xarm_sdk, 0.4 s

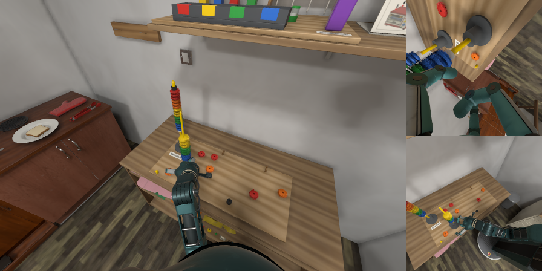R 412 279 213, 32 54 -78, -95 20 -26, 64, tips 0 -44 144, -19 -11 99, -49 28 152. Base. Head 23 45. Camera 105 32 831, 65 28 -70, 40 -92 0
arm.set_servo_cartesian([412.3, 279.1, 213.2, -161.7, 35.2, -91.0])
arm.set_gripper_position(369)
arm.move_thumb(0.0, -43.5, 144.2)
arm.move_index(-18.6, -10.8, 99.2)
arm.move_middle(-48.6, 28.0, 152.3)
base.move(0.0, 0.0, 0.0)
head.move(23.4, 44.7)

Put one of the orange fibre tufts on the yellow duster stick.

arm.set_servo_cartesian([397.1, 340.1, 139.4, -158.8, 31.8, -90.9])
arm.set_gripper_position(372)
arm.move_thumb(0.0, -44.1, 144.5)
arm.move_index(-18.3, -11.1, 99.2)
arm.move_middle(-49.3, 28.6, 152.7)
